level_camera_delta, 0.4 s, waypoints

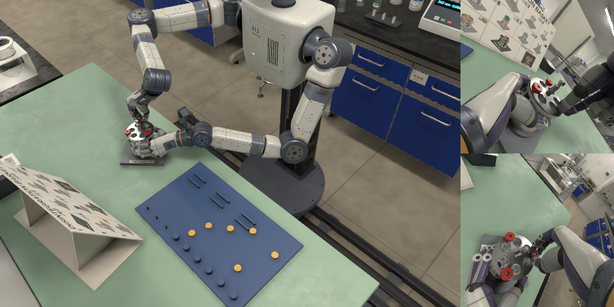R -362 885 987, -1 100 0, -85 0 52, 7, tips 14 35 124, 26 56 125, 6 58 125, -10 43 56, -22 41 51. L -365 930 945, -80 19 56, 57 0 82, 77, tips 15 -1 125, 21 -93 126, 4 -94 126, -12 -94 122, -27 -88 109. Base. Camera 1008, -4 74 67, 100 6 0

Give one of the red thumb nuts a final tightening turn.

R500499500500501500503t501498500i502502500m500502500r500500500l500500500 L501500500500500500486t501480500i500510501m500506500r501504500l500497499 B500500500
